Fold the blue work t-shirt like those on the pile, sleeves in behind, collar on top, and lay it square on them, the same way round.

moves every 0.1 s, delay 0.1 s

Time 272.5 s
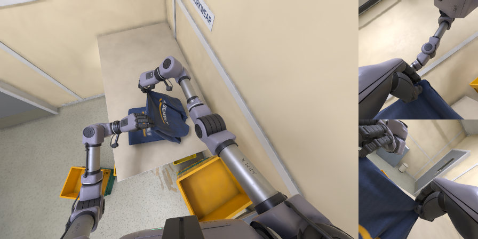C568 R453645352474596511404475486000t514546621i521557626m505557626r489550622l471551609e525607284 L461645299581556516445583489000t515454621i522439627m505440626r489447622l471447610e408646212

R516501497499503500500 L511500496500503500500 B507500515
R517500497500503501500 L512499496500504500500 B508500516
R520499496500503500500 L513500496500504500500 B509500517
R521500495500504500500 L514500496500504500500 B510500518
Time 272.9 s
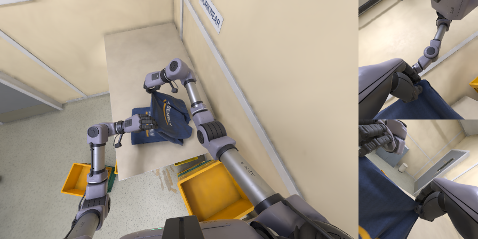C568 R460645350474596512404475490000t514546621i521557626m505557626r489550622l471551609e529616280 L466645297582556513445583493000t515454621i522439627m505440626r489447622l471447610e412647213

R522500496500504500500 L515500495500504500500 B511500520
R523500495499504500500 L515500494500504500500 B511500522
R524500494500504500500 L516500494500504500500 B511500522
R524500493500505500500 L516500493500505500500 B512500522
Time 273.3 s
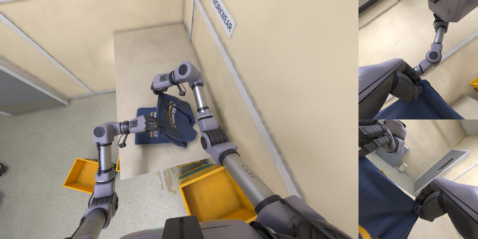C568 R470645348475596514403475497000t514546621i521557626m505557626r489550622l471551609e533624275 L473645295583556508444583496000t515454621i522439627m505440626r489447622l471447610e419650214

R526500492500505500500 L517500493500505500500 B513499523
R525499493500504500500 L516499493500505500500 B512499524
R526501492499504500500 L517500492500505500500 B512500524
R524501491499505500500 L516500492499505500500 B512500523
